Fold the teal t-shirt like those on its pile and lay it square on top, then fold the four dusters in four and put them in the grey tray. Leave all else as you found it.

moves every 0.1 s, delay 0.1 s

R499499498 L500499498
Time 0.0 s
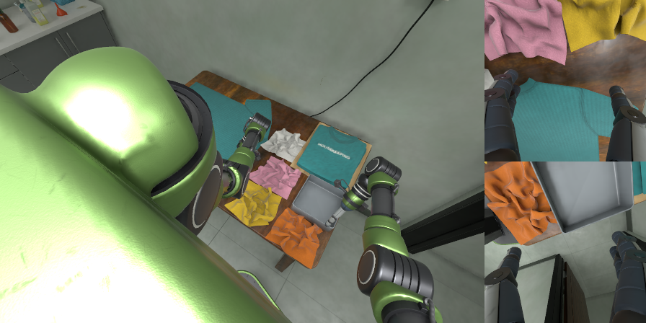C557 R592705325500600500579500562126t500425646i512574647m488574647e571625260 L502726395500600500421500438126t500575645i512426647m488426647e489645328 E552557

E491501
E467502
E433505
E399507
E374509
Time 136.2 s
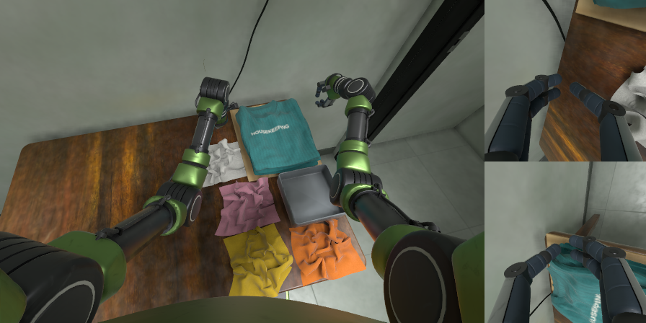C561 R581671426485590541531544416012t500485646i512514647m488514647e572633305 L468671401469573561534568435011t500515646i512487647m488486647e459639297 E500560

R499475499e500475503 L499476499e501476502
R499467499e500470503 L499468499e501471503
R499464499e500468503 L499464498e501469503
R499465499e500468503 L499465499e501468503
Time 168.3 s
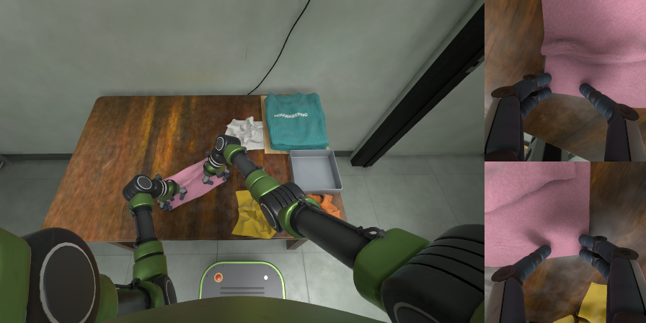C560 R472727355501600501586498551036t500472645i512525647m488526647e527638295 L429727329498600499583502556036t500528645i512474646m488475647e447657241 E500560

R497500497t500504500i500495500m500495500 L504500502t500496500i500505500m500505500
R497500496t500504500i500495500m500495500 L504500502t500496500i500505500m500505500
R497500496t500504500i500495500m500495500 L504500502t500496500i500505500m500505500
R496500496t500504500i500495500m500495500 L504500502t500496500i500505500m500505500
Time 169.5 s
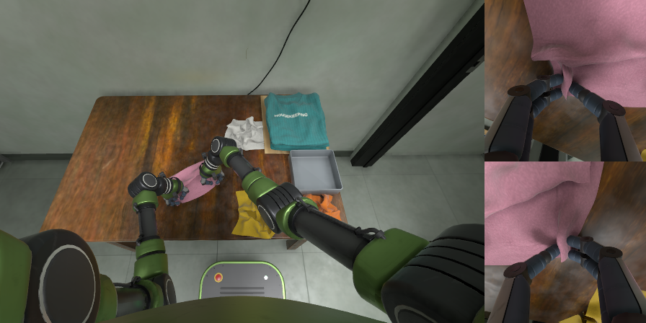C560 R468727353501600501586498551006t500486645i512509646m488510646e525638294 L432727332498600499583502556006t500513645i512489647m488491647e447657242 E500560

Rt500504500i500495500m500495500 Lt500496500i500506500m500505500
Rt500504500i500495500m500495500 Lt500495500i500506500m500505500
Rt500504500i500495500m500495500 Lt500495500i500506500m500505500
Rt500504500i500495500m500495500 Lt500494500i500506500m500506500
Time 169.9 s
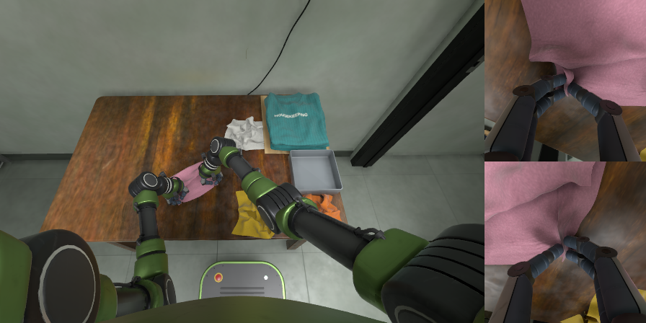C560 R467727353501600501586498551000t500489645i512506647m488507647e525638294 L432727332498600499583502556000t500511646i512493647m488494647e447657242 E500560

Rt500501500i500494500m500494500 Lt500496498i500504498m500504498
Rt500504498i500496498m500496498 Lt500491496i500508497m500508497
Rt500509496i500492496m500493496 L501502499t500486494i500511495m500512495
Rt500514494i500490495m500490495 Lt500486494i500512495m500512495
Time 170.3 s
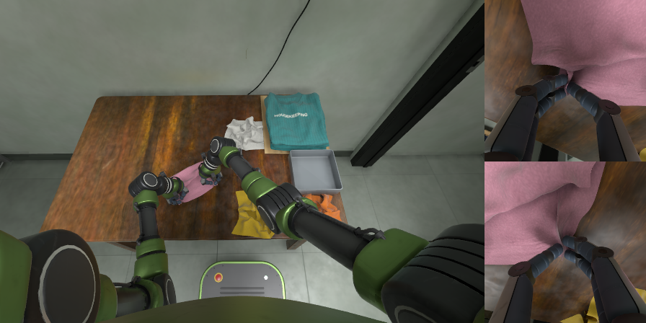C560 R467727353501600501586499551000t500489646i512504648m488505647e525638294 L432727332498600499583502556000t500510646i512495647m488496647e446657242 E500560

Ri500489495 Li500511495
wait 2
R500495501500501500500 L500495501
R500488502500503500500 L499488503501500500500
R499479505501505501500 L497479506502500500500
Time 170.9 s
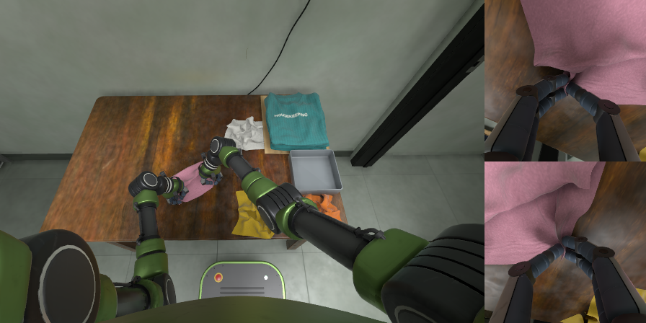C560 R467726353501600501586499550000t500489646i512504647m488505647e525638294 L432726332498600499583502556000t500509646i512496647m488496648e446657242 E500560

R499470506501506502500 L497470508503499500500
R498462507502507503500 L496462509504498500500
R498456507502508504500 L496456509504498500500
R499452506503509504500 L496453508505497500500
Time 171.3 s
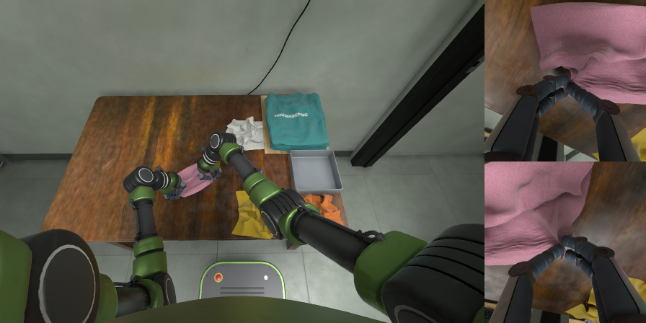C560 R467717355499600502590500545000t500489646i512504647m488505647e527640291 L431717335498600502582500557000t500509646i512496647m488496648e447657242 E500560

R500452505503509505500 L497451507505497500500
R500451504503509505500 L498451505505497500500
R500451502503509505500 L499451503505496500500
R501450500503508504500 L500451501505496500500
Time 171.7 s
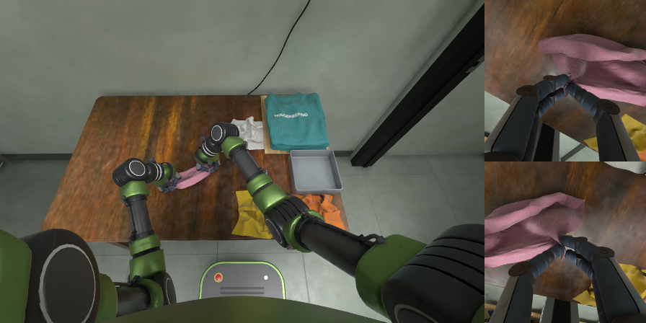C560 R466700357494600506594504534000t500490646i512504647m488505647e531644286 L430700338498600508580497560000t500509646i512496647m488496648e447657242 E500560

R502451498503508504500 L501451499506496501500
R503451497504508504500 L502451497506495501500
R503452495504508505500 L503451495506495501500
R504451492504508505500 L504451493506494501500
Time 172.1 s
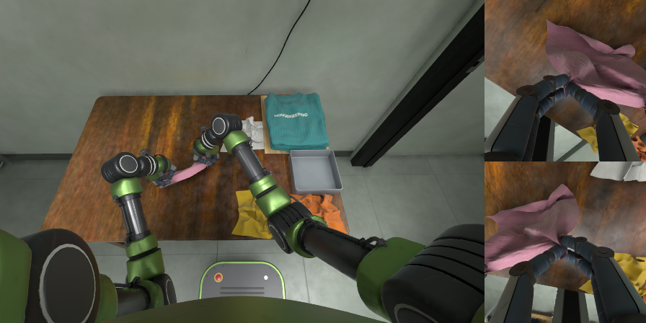C560 R466687357491599510596506527000t500491645i512503647m488503647e533646283 L430687338497599513578494563000t500509646i512496647m488496648e447657241 E500560

R505451490505507505500 L505451491507494501500
R507452488505507505500 L506451488507493501500
R508452486505506505500 L507452486507493501500
R508456486505506504500 L508456485506493501500
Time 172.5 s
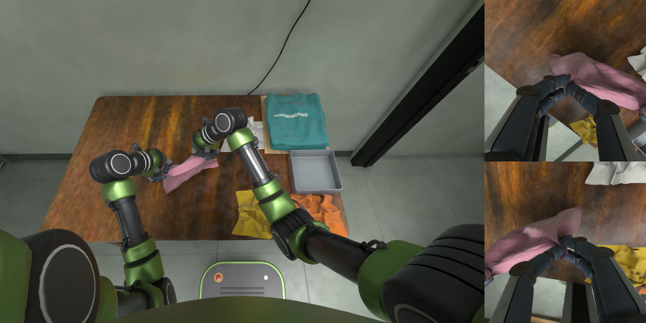C560 R467671354486598516597511520000t500491645i512503647m488503647e535648280 L431671335495598520573490567000t500509646i512496647m488496648e447657239 E500560

R507461486504505504500 L508461486506493501500
R506468488504504503500 L507468488505494501500
R505476490503503502500 L505475490504495501500
R504484493 L504484493
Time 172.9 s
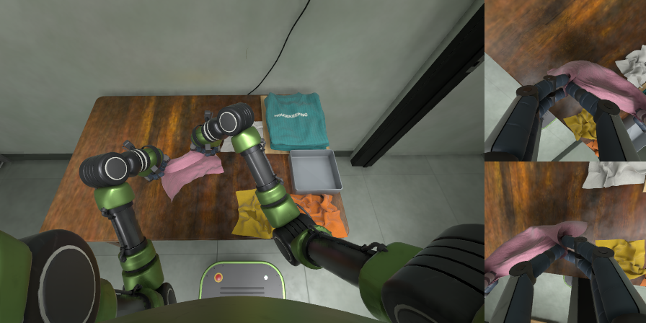C560 R470659350483596522598514515000t500491645i512503647m488503647e536650277 L433659331491596527568486572000t500509646i512496647m488496648e448657237 E500560

hold
hold
hold
hold
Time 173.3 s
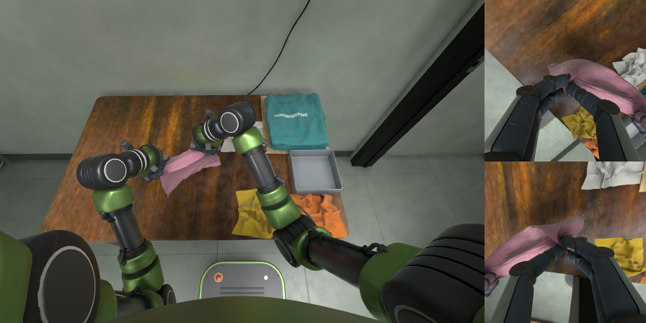C560 R470657350483596523598514514000t500491645i512503647m488503647e536650276 L434657331491596527567486573000t500509646i512496647m488496648e448657236 E500560

hold
hold
hold
hold
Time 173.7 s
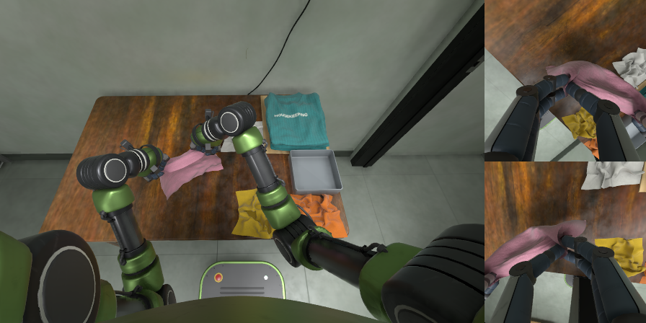C560 R470657350483596523598514514000t500491645i512503647m488503647e536650276 L434657330491596527567486573000t500509646i512496647m488496648e448657236 E500560

hold
hold
hold
hold
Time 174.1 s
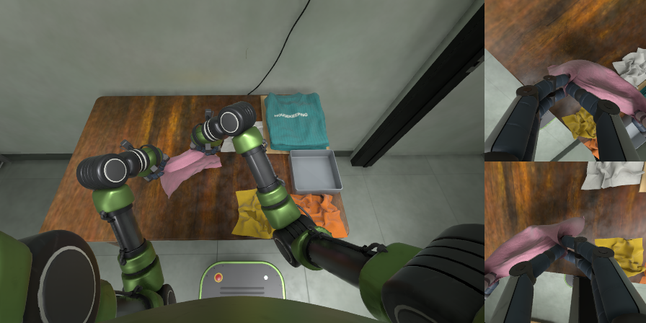C560 R470657350483596523598514514000t500491645i512503647m488503647e536650276 L434657330491596527567486573000t500509646i512496647m488496648e448657236 E500560

hold
hold
hold
hold
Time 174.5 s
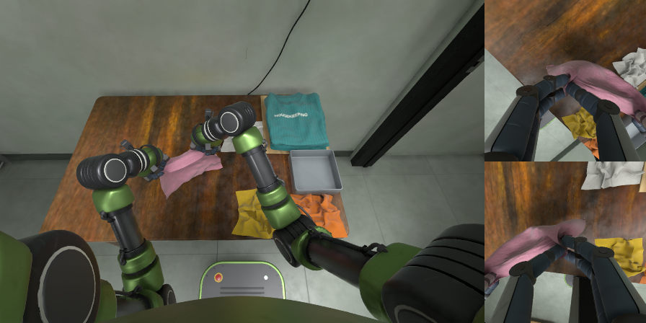C560 R470657350483596523598514514000t500491645i512503647m488503647e536650276 L434657330491596527567486573000t500509646i512496647m488496648e448657236 E500560

hold
hold
hold
hold
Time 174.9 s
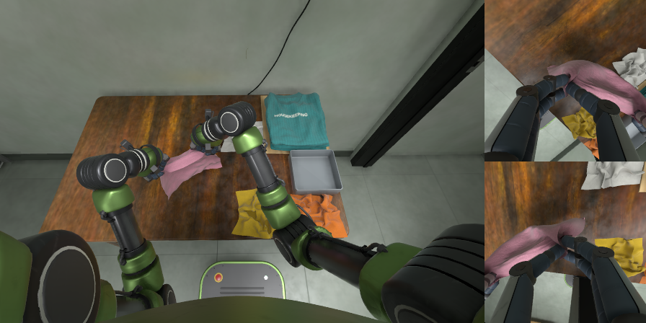C560 R470657350483596523598514514000t500491645i512503647m488503647e536650276 L434657330491596527567486573000t500509646i512496647m488496648e448657236 E500560

hold
hold
hold
hold
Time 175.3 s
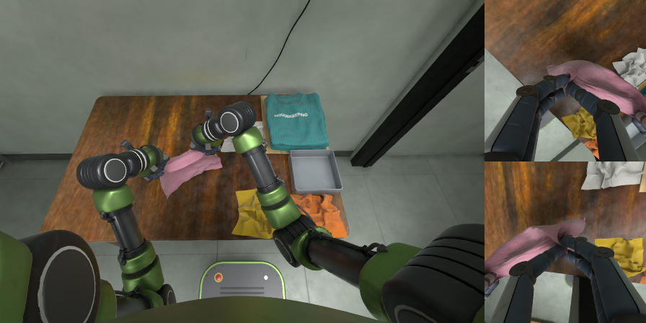C560 R470657350483596523598514514000t500491645i512503647m488503647e536650276 L434657330491596527567486573000t500509646i512496647m488496648e448657236 E500560

hold
hold
hold
hold
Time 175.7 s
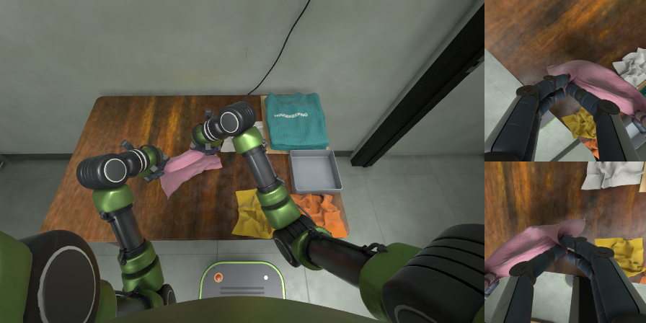C560 R470657350483596523598514514000t500491645i512503647m488503647e536650276 L434657330491596527567486573000t500509646i512496647m488496648e448657236 E500560

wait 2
R503502494499500500500 L503502494499500500500
R506505489 L506505489
R509509483498501499500 L509509483498500499500
R510512480498501498500 L510511481497500499500
R510515481497501498500 L510515481497499499500
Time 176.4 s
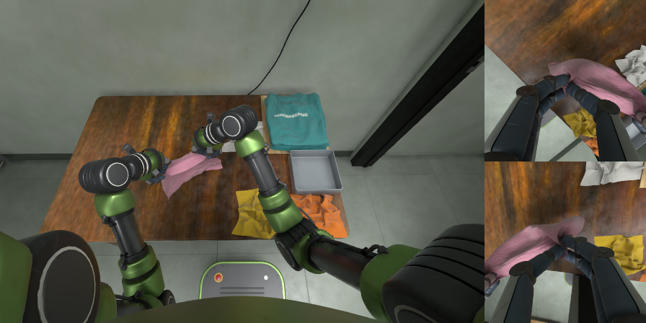C560 R472659346484596521598514513000t500491645i512503647m488503647e538651273 L436659326492596525567487573000t500509646i512496647m488496648e450656231 E500560

R508518485497500498500 L508518485496499499500
R503521494497500498500 L503522494496500499500
R498524504497499497500 L498523504496501499500
R492525514498498497500 L492524515497502500500
